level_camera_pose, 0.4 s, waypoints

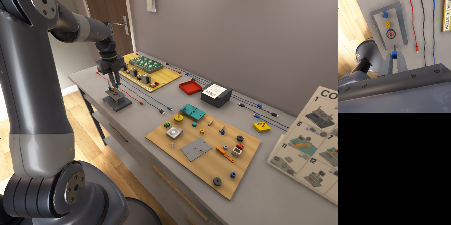R -251 384 632, 0 100 -1, 70 1 72, 13. Base. Camera 522, 0 67 74, 100 0 0
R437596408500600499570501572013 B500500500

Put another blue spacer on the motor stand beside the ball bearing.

R437601408500600500570500572009
